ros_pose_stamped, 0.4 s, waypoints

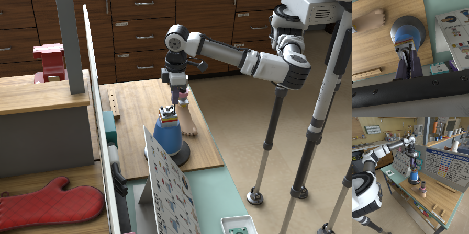R 720 205 1068, 0 -1 -100, 6 100 -1, 4. Base. Camera 988 1281 1865, -19 -76 -62, -97 23 3
pose: {position: {x: 0.7196, y: 0.2054, z: 1.0682}, orientation: {x: 0.031, y: 1.000, z: -0.005, w: 0.001}}
gripper: {position: 0.0044}
base: {forward: 0.0000, left: 0.0000, turn_left: 0.000}

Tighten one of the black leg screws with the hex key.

pose: {position: {x: 0.7187, y: 0.2053, z: 1.0700}, orientation: {x: -0.397, y: 0.918, z: -0.007, w: -0.001}}
gripper: {position: 0.0002}
